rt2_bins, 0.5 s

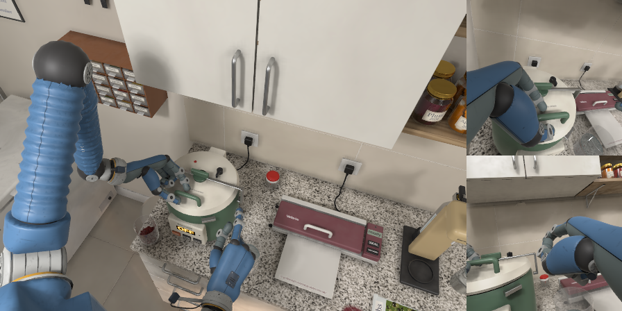R 504 324 263, 21 82 -53, 82 15 56, 0, tips 56 124 152, 50 176 193, 9 65 103, -18 60 95. L 422 531 297, 45 -56 -69, -73 -68 8, 20, tips 26 -43 198, 28 -107 200, 11 -70 119, -19 -65 107. Camera 322 -164 1317, 26 58 -77, 91 -41 0

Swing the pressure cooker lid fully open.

0 128 126 129 128 128 128 255 128 128 128 128 128 128 128 128 128 128 128 128 128 126 128 128 128 128 223 128 128 128 128 128 128 128 128 128 128 128 128
